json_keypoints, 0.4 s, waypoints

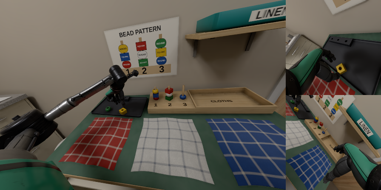R 515 -189 265, 9 0 -100, 74 67 7, 96, tips 15 -12 123, 21 106 124, 4 106 125, -13 107 122, -28 104 102. L 505 434 76, 0 0 -100, -27 -96 0, 46, tips 15 -16 125, 24 -77 126, 6 -77 126, -10 -40 66, -21 -39 60. Base. Head 32 17. Camera 200 49 381, 71 50 -50, 51 -85 -14
{"right": {"points": [504.1, -189.2, 384.3, 472.2, -227.7, 260.8, 557.8, -149.8, 268.9], "thumb": [14.9, -12.0, 123.1], "index": [21.1, 105.7, 124.2], "middle": [4.0, 106.3, 125.3], "ring": [-12.5, 106.7, 121.6], "little": [-28.1, 104.4, 102.2]}, "left": {"points": [505.5, 434.8, 195.9, 495.9, 402.7, 76.1, 514.0, 466.0, 75.8], "thumb": [14.9, -16.2, 124.7], "index": [23.5, -76.9, 125.9], "middle": [5.9, -77.2, 125.5], "ring": [-9.7, -40.0, 66.2], "little": [-20.9, -39.0, 59.8]}, "base": [0.0, 0.0, 0.000], "head": [0.551, 0.299]}

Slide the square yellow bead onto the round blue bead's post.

{"right": {"points": [503.9, -189.2, 384.4, 472.0, -227.6, 260.8, 557.6, -149.7, 269.0]}, "left": {"points": [505.4, 435.0, 140.9, 495.7, 402.8, 21.0, 514.0, 466.5, 20.8], "thumb": [15.0, -16.5, 124.7], "index": [23.5, -77.6, 125.8], "middle": [5.9, -76.4, 125.5], "ring": [-9.8, -40.2, 65.5], "little": [-20.6, -39.0, 59.9]}}
